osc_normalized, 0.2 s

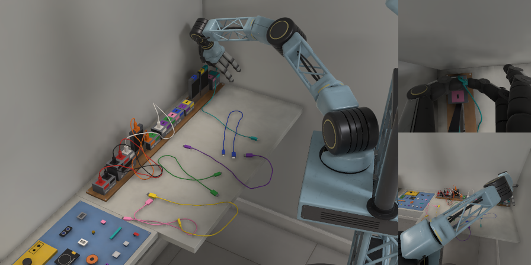R 670 -762 925, -15 -44 -88, -93 37 -3, 5, tips 0 -15 157, 30 94 177, 0 13 161, -30 94 176. Base. Camera 116 1435 2290, 22 -76 -61, -96 -27 -2

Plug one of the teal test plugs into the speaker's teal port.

[0.042, -0.011, -0.015, 0.037, -0.013, 0.000, 1.00, 0.000, 0.000, 0.000, 0.000, 0.000, 0.000, 0.000, 0.000, 0.000, 0.000, 0.000, 0.000, 0.000, 0.000, 0.000]
